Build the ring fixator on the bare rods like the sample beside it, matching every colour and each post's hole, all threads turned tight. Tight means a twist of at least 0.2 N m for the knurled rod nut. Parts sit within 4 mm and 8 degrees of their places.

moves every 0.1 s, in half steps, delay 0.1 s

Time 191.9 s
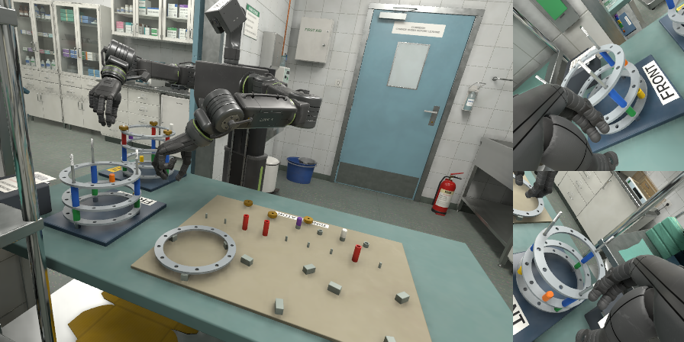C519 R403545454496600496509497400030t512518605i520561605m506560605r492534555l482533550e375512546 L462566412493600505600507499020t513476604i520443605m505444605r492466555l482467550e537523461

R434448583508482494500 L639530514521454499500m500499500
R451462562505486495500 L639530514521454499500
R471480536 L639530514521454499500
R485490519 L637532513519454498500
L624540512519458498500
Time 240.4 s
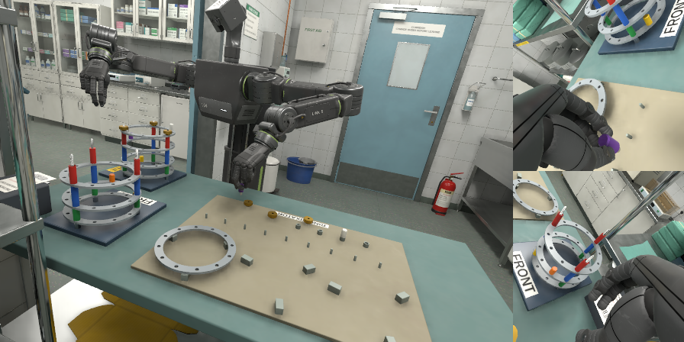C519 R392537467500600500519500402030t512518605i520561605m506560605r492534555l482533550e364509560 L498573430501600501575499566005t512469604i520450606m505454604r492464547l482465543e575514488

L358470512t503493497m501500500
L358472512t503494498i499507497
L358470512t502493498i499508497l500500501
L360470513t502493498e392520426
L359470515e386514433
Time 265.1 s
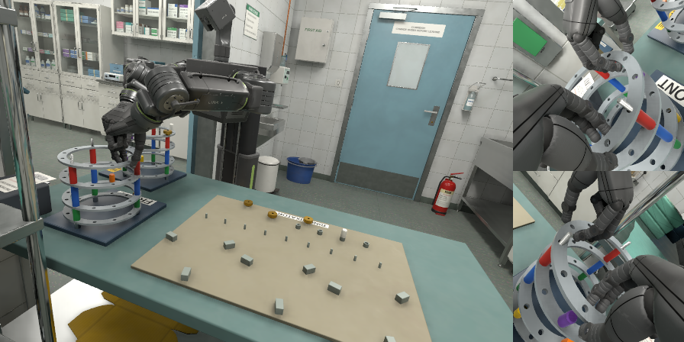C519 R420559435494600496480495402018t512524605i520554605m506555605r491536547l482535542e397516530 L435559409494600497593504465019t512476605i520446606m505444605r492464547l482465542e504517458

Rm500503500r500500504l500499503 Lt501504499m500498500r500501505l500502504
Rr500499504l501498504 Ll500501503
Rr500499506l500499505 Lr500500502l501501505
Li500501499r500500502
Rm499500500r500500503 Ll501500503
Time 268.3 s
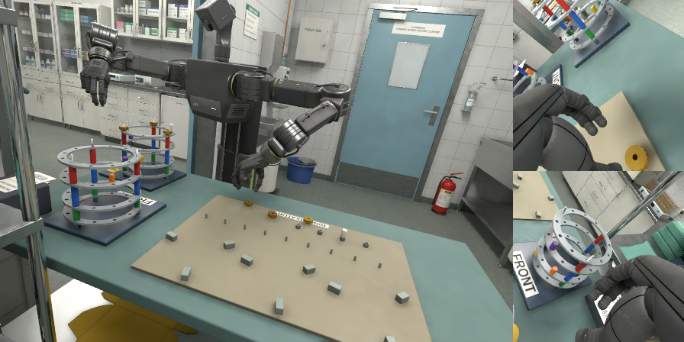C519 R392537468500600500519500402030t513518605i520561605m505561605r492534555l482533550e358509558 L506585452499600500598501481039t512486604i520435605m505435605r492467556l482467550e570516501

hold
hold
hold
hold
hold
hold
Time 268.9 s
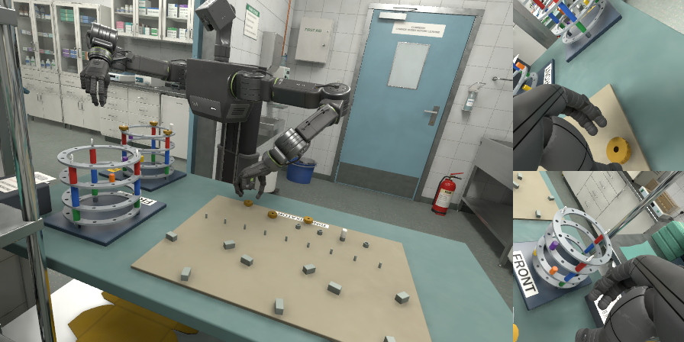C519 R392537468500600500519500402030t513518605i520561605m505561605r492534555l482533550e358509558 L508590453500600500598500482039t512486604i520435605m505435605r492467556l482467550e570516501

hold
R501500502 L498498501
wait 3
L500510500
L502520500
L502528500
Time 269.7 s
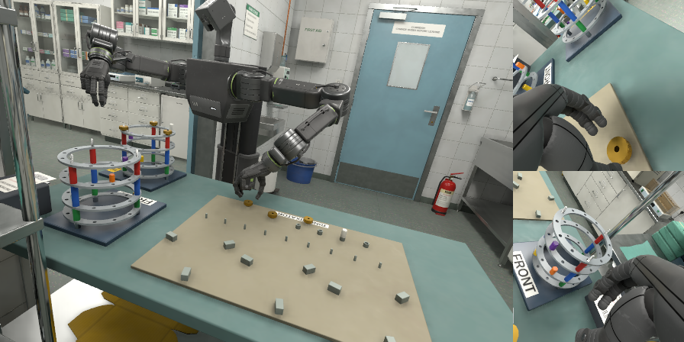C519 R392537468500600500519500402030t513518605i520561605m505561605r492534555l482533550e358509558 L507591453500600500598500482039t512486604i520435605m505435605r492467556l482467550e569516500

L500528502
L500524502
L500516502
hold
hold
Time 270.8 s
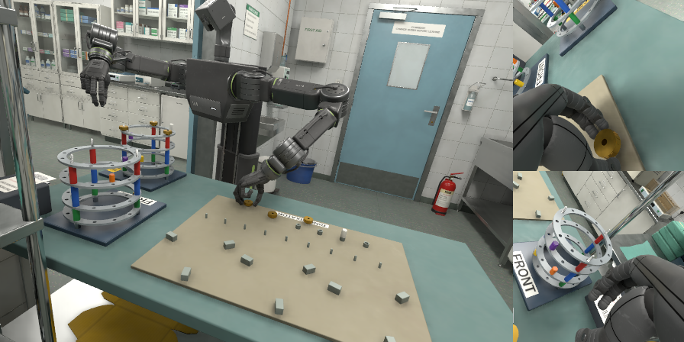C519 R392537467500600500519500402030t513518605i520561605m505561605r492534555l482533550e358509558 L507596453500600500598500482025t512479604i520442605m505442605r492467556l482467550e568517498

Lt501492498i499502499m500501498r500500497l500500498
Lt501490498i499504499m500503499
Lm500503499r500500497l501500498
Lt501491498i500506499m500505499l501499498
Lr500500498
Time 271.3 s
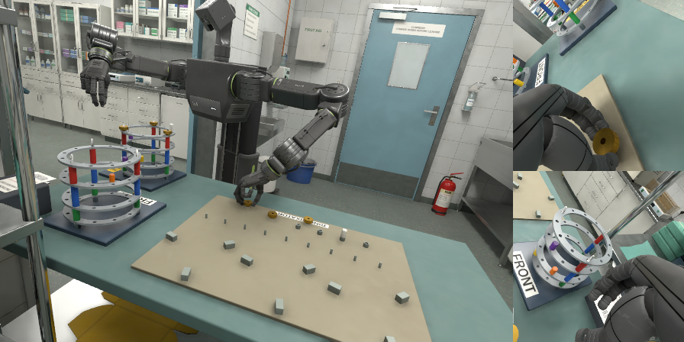C519 R392537467500600500519500402030t513518605i520561605m505561605r492534555l482533550e358509558 L507596453500600500598500482021t513476604i520442605m505443604r492467553l482467548e568517498

Li499507499r500500498l500500498
Lt500495499i499504499m500503499r500500498l500500498
Lr500500498
Lr500499498l500500498
Lt501493498l500499498
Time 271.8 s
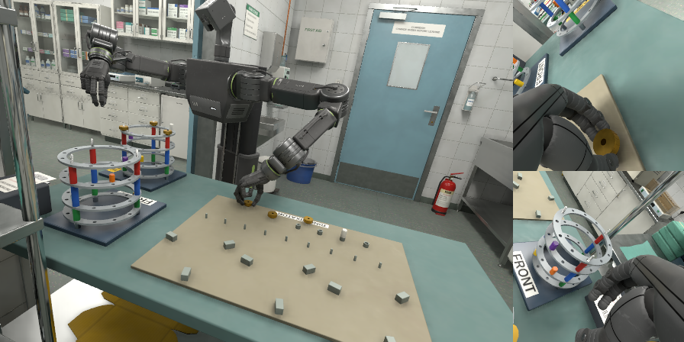C519 R392537467500600500519500402030t513518605i520561605m505561605r492534555l482533550e358509558 L507596453500600500598500482021t512477604i520443605m505444604r492467550l482466545e568517498

L500490502
L500474502
L484452500500496500500r499499499
L460430495500488500500
L429418488500480500500
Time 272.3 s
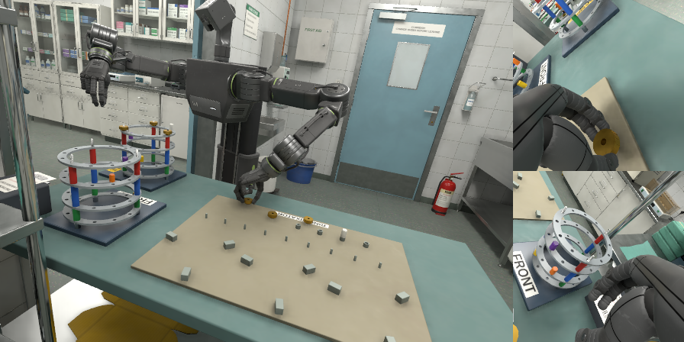C519 R392537467500600500519500402030t513518605i520561605m505561605r492534555l482533550e358509558 L506592452500600500599500483021t512477604i520443605m505444604r492465548l482465543e569516499

L402420481500474500500
L384428477500470500500t501492498i499505499r500499499
L374434475500468500500t501491498m500504499
L372434477500468502500t501490498
L372434477500466502500i499506499
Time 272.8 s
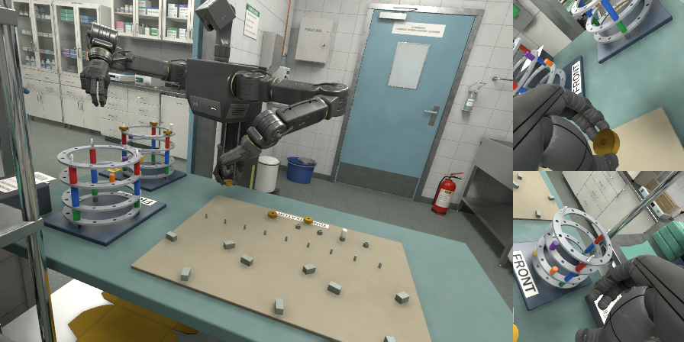C519 R392537467500600500519500402030t513518605i520561605m505561605r492534555l482533550e358509558 L486577448501600500600499501021t512477604i520443605m505444605r491464547l482465543e563516490

L372434478500466502500
R499498504 L372434477500466502500m500505499
L370434476500466502500
L370436476498466501500
Re500502500 L368438476498466501500e398494425
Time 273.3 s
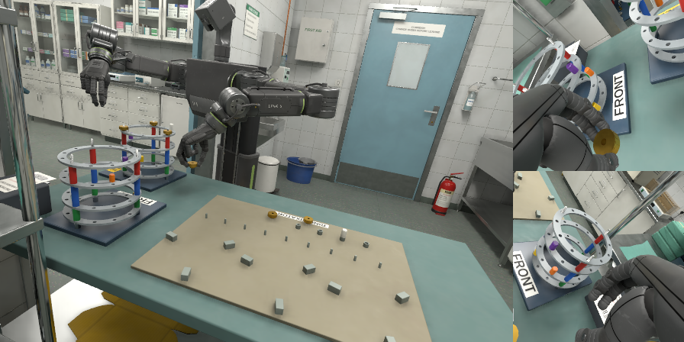C519 R392537467500600500519500402030t513518605i520561605m505561605r492534555l482533550e358509558 L460564442501600501597499524020t512477604i520443605m505444605r491464547l482465543e549517475

L368442476498466501500e390488427
L366446475500466502500e380482435
L366450475500466502500e371480444
L365454473498466501500
L365458473498466500500
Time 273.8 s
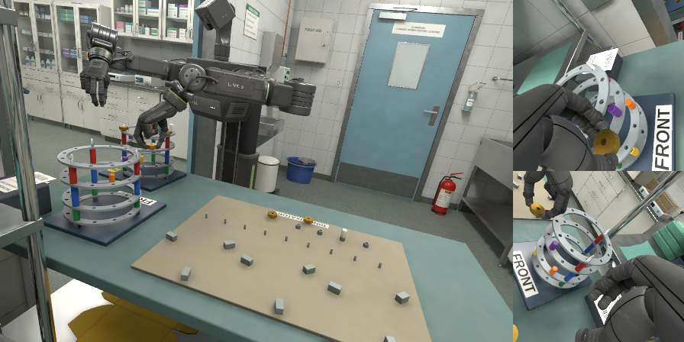C519 R392537467500600500519500402030t513518605i520561605m505561605r492534555l482533550e358509558 L433554436500600501589500546020t512477604i520443605m505444605r491464547l482465543e525514462

L365462473498466500500
L366466475498466500500
L386480480498472501500
L421502488498480501500
L456516494
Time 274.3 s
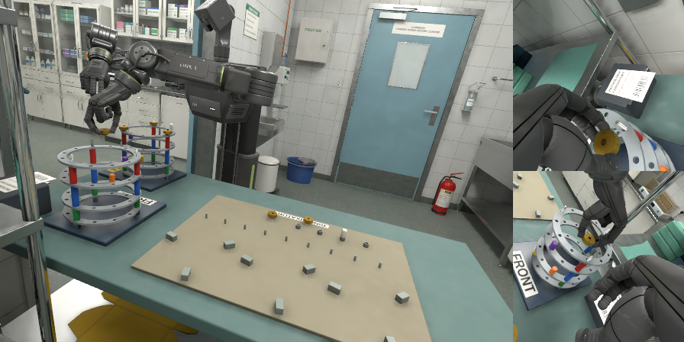C519 R392537467500600500519500402030t513518605i520561605m505561605r492534555l482533550e359509558 L408547431500600501577499564020t512477604i520443605m505444605r491464547l482465543e499511458

L482516496
Lt500492498i500505499m500504498
Lt500493498i500504499m500503498
Lm500503499
hold
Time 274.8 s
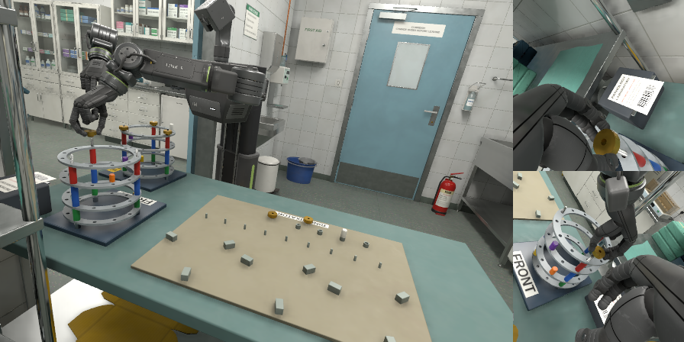C519 R392537467500600500519500402030t513518605i520561605m505561605r492534555l482533550e358509558 L404550430500600500575500566021t512477604i520443605m505444605r491464547l482465543e496512458

hold
hold
L503498505
hold
hold
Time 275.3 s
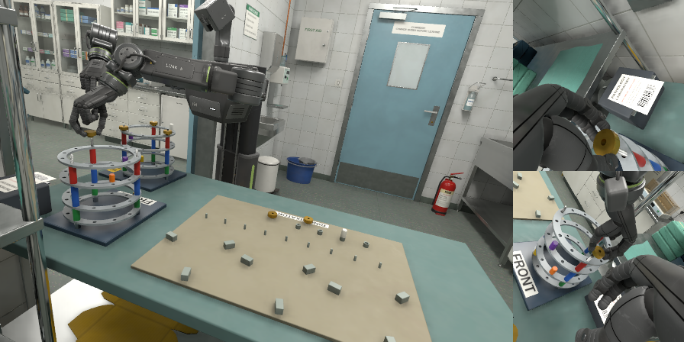C519 R392537467500600500519500402030t513518605i520561605m505561605r492534555l482533550e358509558 L404550430500600500575500566021t512477604i520443605m505444605r491464547l482465543e496512458

hold
hold
L501504504
L503508505498500501500
L503510505
L503510505
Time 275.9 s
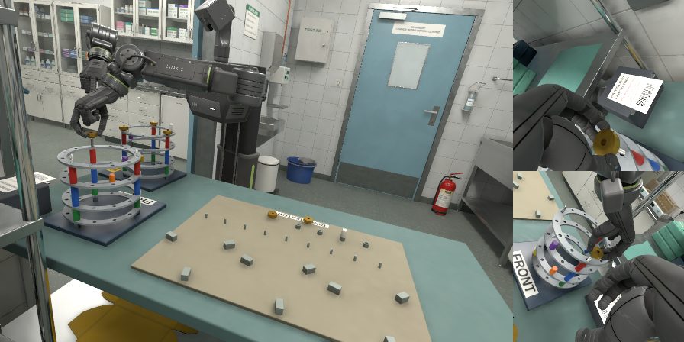C519 R392537467500600500519500402030t513518605i520561605m505561605r492534555l482533550e358509558 L404551430500600499575501566021t512477604i520443605m505444605r491464547l482465543e497512458

L501510502
L500510502
L500512502
L501514504
L501514504
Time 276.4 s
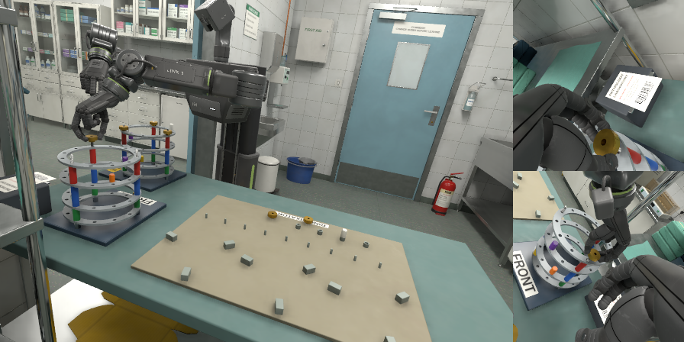C519 R392537467500600500519500402030t513518605i520561605m505561605r492534555l482533550e358509558 L404554430499600499575501566021t512477604i520443605m505444605r491464547l482465543e497514458

L501510504
Lt502493499
L500502502500506500500
Re500502500 L501500502500538500500e506500499
L501500502500576500500
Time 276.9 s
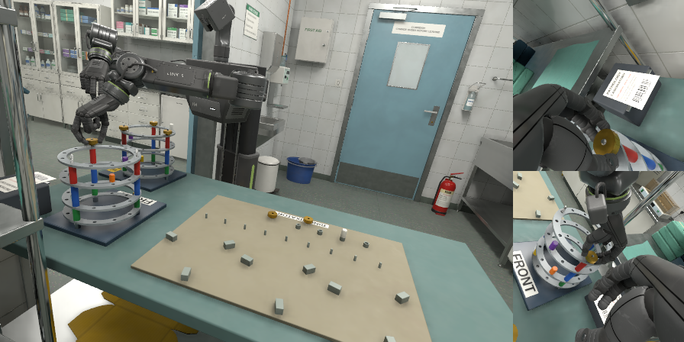C519 R392537468500600500519500402030t513518605i520561605m505561605r492534555l482533550e358509558 L404555430499600499578501562021t513477604i520443605m505444605r491464547l482465543e498515458

L502500500500604500500
L500500500500612502500t500493498i499505499m500504498
L500498502499584504500t500492498i499506499m500505498
L499498504499550504500t499491497i499507498
hold
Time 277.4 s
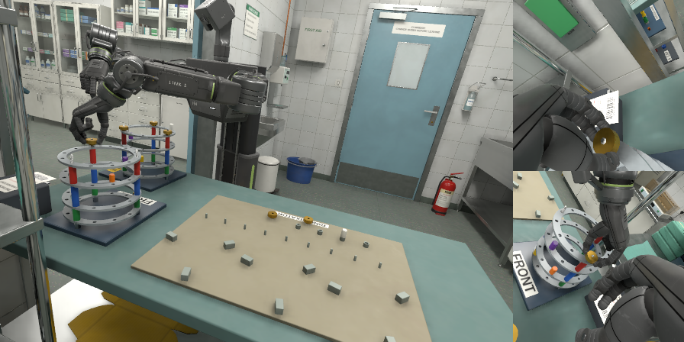C519 R392537467500600500519500402030t513518605i520561605m505561605r492534555l482533550e358509558 L404555430499600500600501509020t514476604i520443605m505444605r491464547l482465543e497517458

Lt499492498i499505499
Lt499494499i499503500m501503499
Li499504499
hold
Lt500497499i500502499m500502499
L500498502500500502500t500499500i500500501m499500500
L497498503501500506500t500501500i500499500m499499500
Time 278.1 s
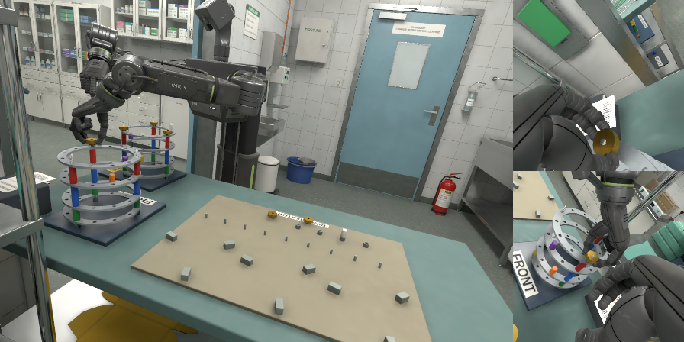C519 R392537467500600500519500402030t513518605i520561605m505561605r492534555l482533550e358509558 L404555430498600499600502503022t513477604i520442605m505444605r491464547l482465543e496518458

L491496502499500512500t500501500i500498500m500498500
L487494503500500516500t500502500i500497500m500498500
L485494503500500518500t500502500i500497500m500497500
L483494494500500516500t500506499i500493500m500493500r500500502l500500502
L478498479t500505499i500495500r500501503l500501503
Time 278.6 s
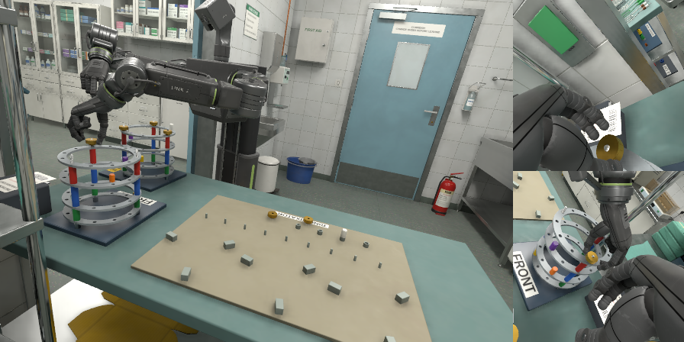C519 R392537467500600500519500402030t513518605i520561605m505561605r492534555l482533550e358509558 L402554430488599500599512503036t513487605i520438605m505439605r491464547l482465543e498520458

L469498472r500502506l500502505
L459498480t499499500
L457498500m501499500r500500503l500500502
L462498524t500496500r500500502l501500501
L477498544r500500502l501500501
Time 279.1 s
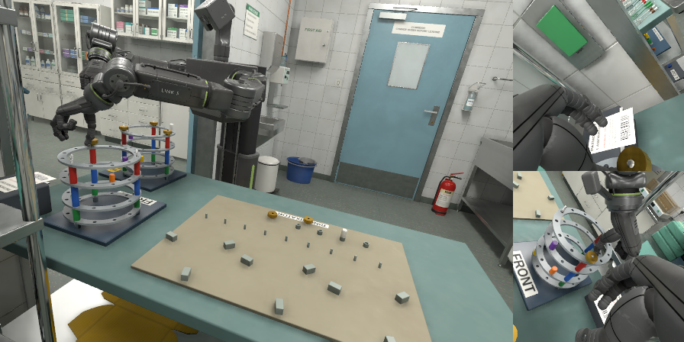C519 R392537467500600500519500402030t513518605i520561605m505561605r492534555l482533550e358509558 L395555426486599500599514503043t510490604i520435606m505435605r491466554l482467548e490521459

L495498558t503496500l500500501e517492498
L516498555t507497501l500500501
L536498541t509502501l500500501
L546500513t508505501
L543500481t504507501
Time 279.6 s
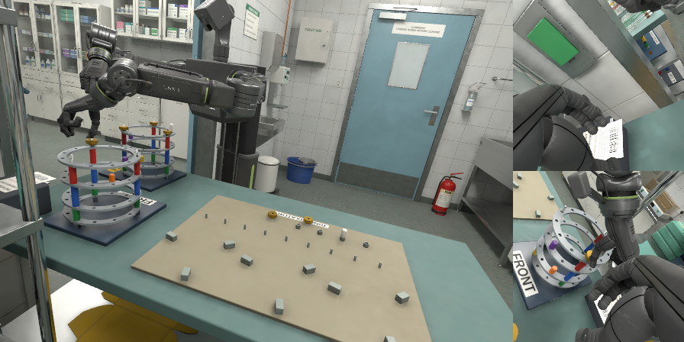C519 R391537468500600500519500402030t513518605i520561605m505561605r492534555l482533550e358509558 L396554434486599499599514503036t514483604i520435606m506434605r491466555l482467550e494520458

L528500459t499503501
L505500450t496502500
L484500455t493501500
L466502471t491496499
L456500496t493493499
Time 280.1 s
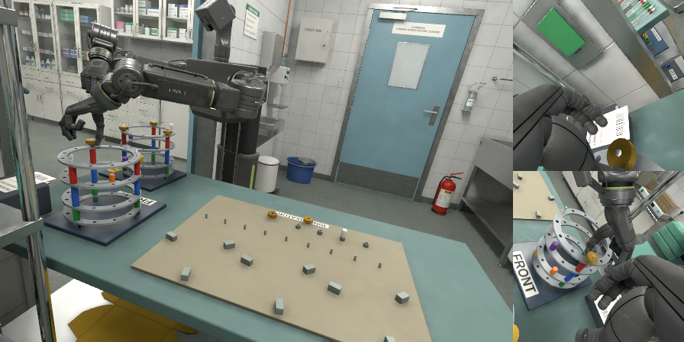C519 R392537467500600500519500402030t513518605i520561605m505561605r492534555l482533550e359509558 L398554426486599500599514503044t512491605i520435606m506434605r491466555l482467550e493521459

L460500524t497494499
L476496544t499496500
L497496557t502499501
L516498553t506500501
L536500539t508504501e546496496
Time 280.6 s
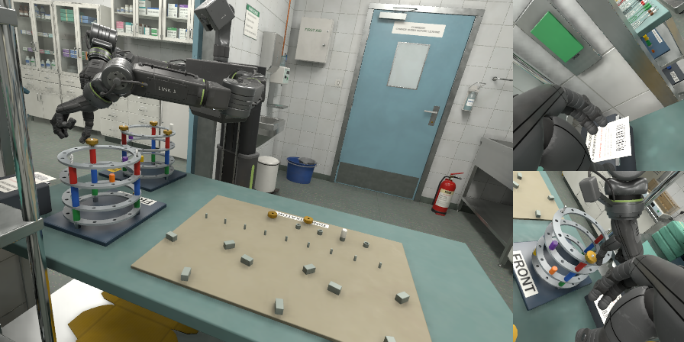C519 R392537467500600500519500402030t513518605i520561605m505561605r492534555l482533550e358509558 L394554432486599499599514503033t508481604i520435606m506434605r491466555l482467550e492520459

L544500512t507507501
L543500481t504509501
L528500459
L508502448t498505500
L486502454t494503500
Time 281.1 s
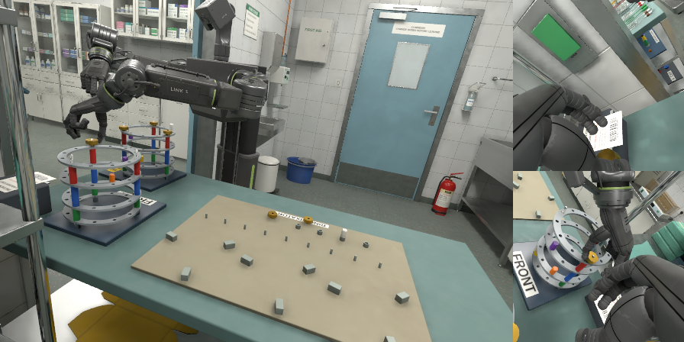C519 R392537468500600500519500402030t513518605i520561605m505561605r492534555l482533550e358509558 L400554430486599500599514503044t520491605i520435606m506434605r491466555l482467550e497520458

L466502470t492499500
L456500494t493494500
L458498523t496493499
L475496546t498494499
L497496559t500495499
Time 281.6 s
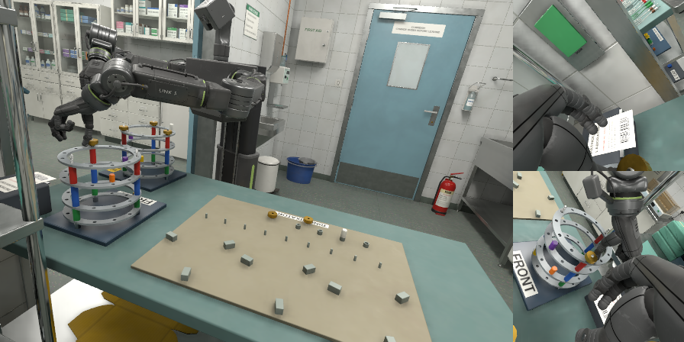C519 R391537467500600500519500402030t513518605i520561605m505561605r492534555l482533550e358509558 L394555427487599500599513503042t508489604i520435606m506434605r491466555l482467550e490521459

L518496555t505497500e536496496
L536498539t508502501e544496496
L544500512t508506502e542500497
L544500479t505508502e525500498
L528502457t502508501
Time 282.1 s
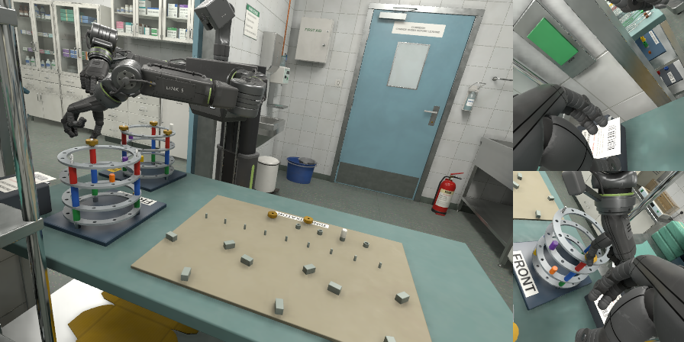C519 R392537468500600500519500402030t513518605i520561605m505561605r492534555l482533550e358509558 L399555434486599499599514503037t516484604i520435606m506434605r491466555l482467550e497520458

L508500448t500506501
L486500454t494505500
L466500470
L456500494t491494500
L458500521t494492500
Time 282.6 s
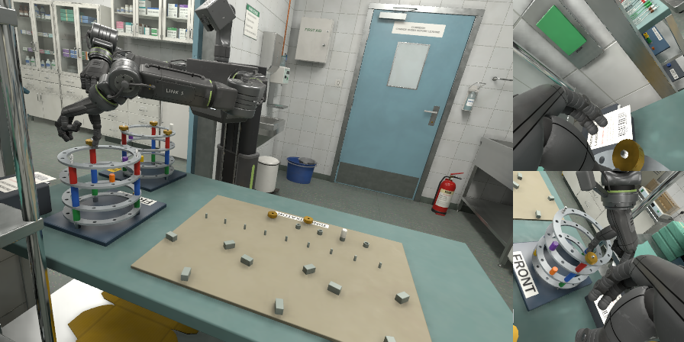C519 R392537467500600500519500402030t513518605i520561605m505561605r492534555l482533550e359509558 L398555426486599500599514503048t514495605i520435606m506434605r491466555l482467550e493520459

L474498543t498492500
L495496558t501493500
L518498555t505496500
L536498541t508501501
L544500512t508506501
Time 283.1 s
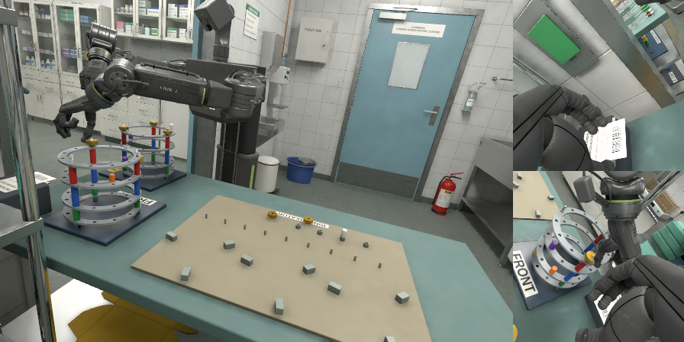C519 R391537468500600500519500402030t513518605i520561605m505561605r492534555l482533550e358509558 L395555434486599499599514503032t509479604i520435606m506434605r491466555l482467550e494520458

L543500481t506508501
L538502468502500492500t503509501
L535504471501500478500t499509500e486478499
L528504484500500471500t496508500e475472500
L518500494499500477500t494504500e479480501
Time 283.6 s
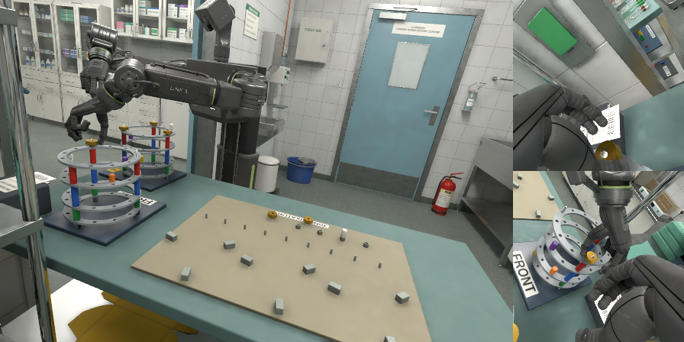C519 R392537467500600500519500402030t513518605i520561605m505561605r492534555l482533550e359510558 L403555430495600500600505503042t516489604i520435606m506434605r491466555l482467550e496518458

Lt496499500
Lt498497500
L501498504500500498500
hold
hold
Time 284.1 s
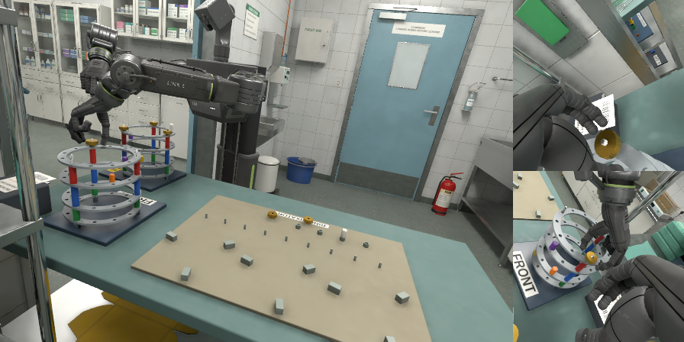C519 R392537468500600500519500402030t513518605i520561605m505561605r492534555l482533550e358509558 L404555430500600500600500503041t513488604i520435606m506434605r491466555l482467550e495517458

L491498504498500516500
L481496502500500529500
L476496486500500529500
L475496474
L467498474t499498500
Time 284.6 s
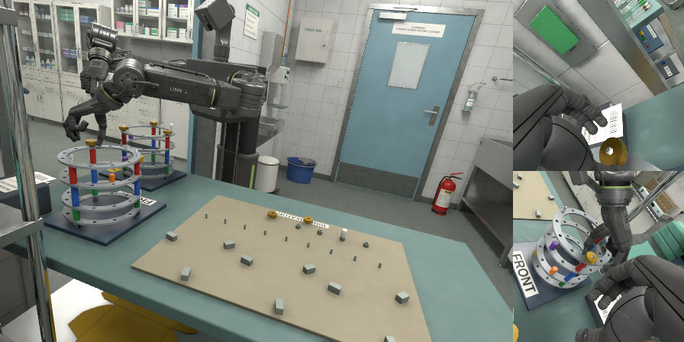C519 R392537468500600500519500402030t513518605i520561605m505561605r492534555l482533550e358509558 L401555429488599500599512503043t514490605i520435606m506434605r491466555l482467550e497520458

L456500486t499496500
L456500512t500496500
L465498535t501497500
L486496552t502497500
L507498559
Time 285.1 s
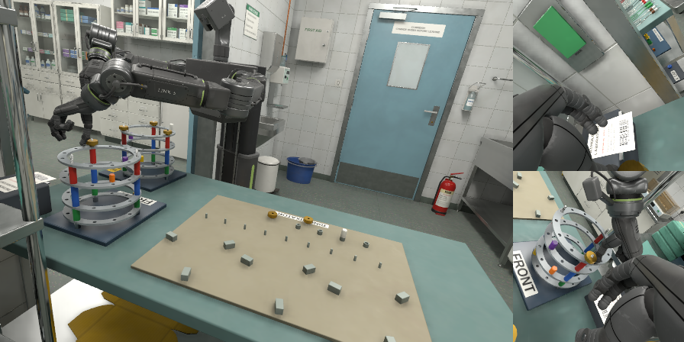C519 R391537467500600500519500402030t513518605i520561605m505561605r492534555l482533550e358509558 L393555429486599500599514503037t508484604i520435606m506434605r491466555l482467550e490520459

L528500548t506501501e540492495
L543500528t506505501e546496496
L544500496t504507501e535498498
L536500469t501505500
L517500453
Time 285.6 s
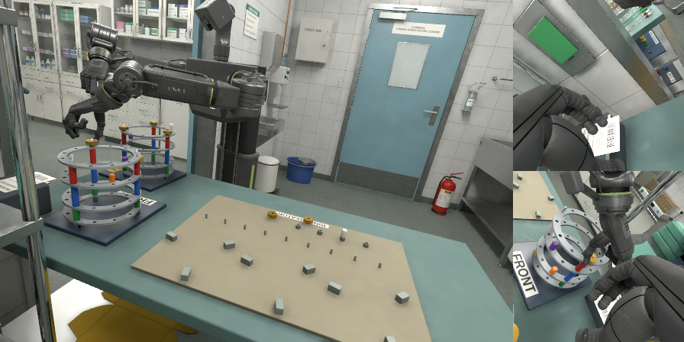C519 R392537468500600500519500402030t513518605i520561605m505561605r492534555l482533550e358509558 L399555434486599500599514503038t517485605i520435606m506434605r491466555l482467550e497520458

L495500450t496503500
L476500462t492500500
L459500480t490495499
L457500509t493492499
L463498535t497493499
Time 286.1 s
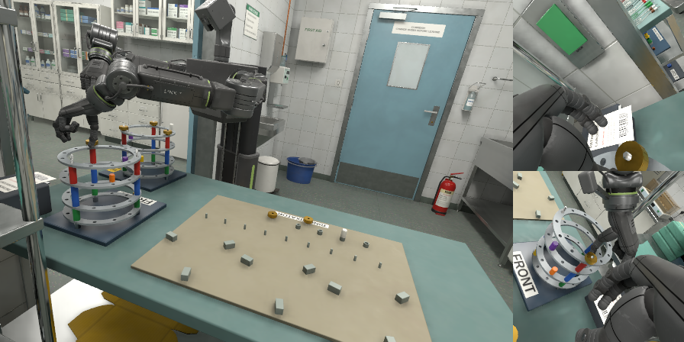C519 R392537467500600500519500402030t513518605i520561605m505561605r492534555l482533550e359509558 L395555426486599501599514503043t510490604i520435606m506434605r491466555l482467550e490520459

L486496552t500496500
L507498559t503498501
L528498548t507500501
L543500528t508505502
L544500496t507508501
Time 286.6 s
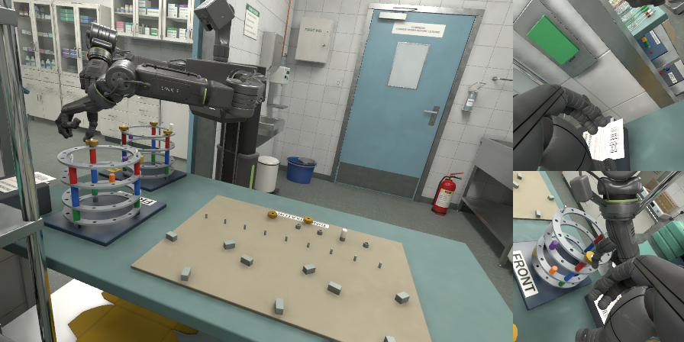C519 R391537468500600500519500402030t513518605i520561605m505561605r492534555l482533550e358509558 L395555434486599500599514503033t510480604i520435606m506434605r491466555l482467550e493520458

L538502468t504509501e518502500
L517500453t501506500e491498502
L497500450t496505500
L476500462
L460502478t491496500
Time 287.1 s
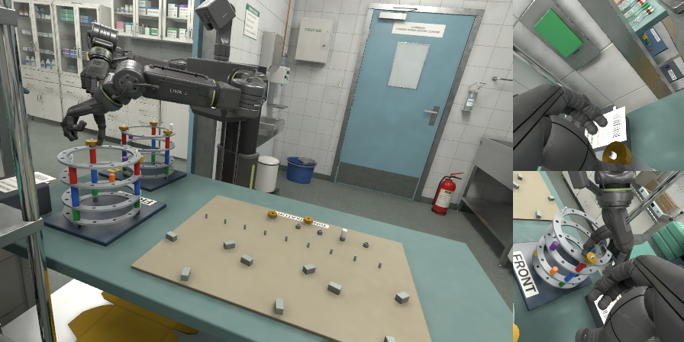C519 R392537468500600500519500402030t513518605i520561605m505561605r492534555l482533550e358509558 L399555427486599500599514503048t518495605i520435606m506434605r491466555l482467550e494520459

L457500509t493492500
L462498532t496490500
L484496552t499493500
L504496561t503490500
L523496552t511488500
